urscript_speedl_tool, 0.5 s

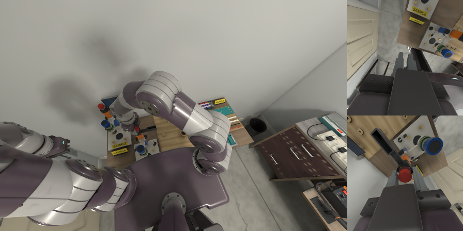R -218 616 278, 1 100 0, -15 0 -99, 41. L -435 510 110, 0 100 1, 91 0 41, 13. Base. Camera 926, 0 86 52, 100 0 0

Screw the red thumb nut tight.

speedl(in_tool([-0.006, 0.004, 0.000, 0.00, -0.01, -1.87]), a=5) # right
rq_move(143) # right
speedl(in_tool([0.000, 0.001, 0.000, 0.00, 0.00, 0.00]), a=5) # left
rq_move(220) # left
set_base([0.000, 0.000, 0.000])
